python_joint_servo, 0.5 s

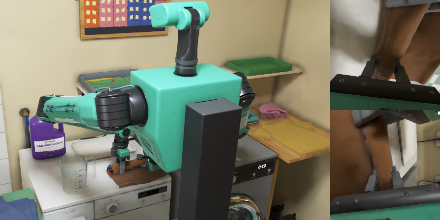R joints 38 33 -93 111 -20 -73 7, 494 -70 31, 81 13 -57, 57 -1 82, 28. L joints 73 18 -113 94 69 -66 -8, 501 41 17, 1 3 -100, -100 2 -1, 41. Torso joints 803. Base. Camera -1005 691 991, 80 -47 -38, -49 -87 5
right.servo_j([0.659, 0.582, -1.631, 1.946, -0.358, -1.266, 0.130])
right.gripper.move(0.028)
left.servo_j([1.282, 0.322, -1.974, 1.638, 1.208, -1.146, -0.132])
left.gripper.move(0.041)
torso.move(0.803)
base.move(0.000, 0.000, 0.000)

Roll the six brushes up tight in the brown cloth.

right.servo_j([0.659, 0.582, -1.632, 1.946, -0.360, -1.265, 0.130])
right.gripper.move(0.026)
left.servo_j([1.281, 0.321, -1.974, 1.635, 1.209, -1.145, -0.137])
left.gripper.move(0.038)
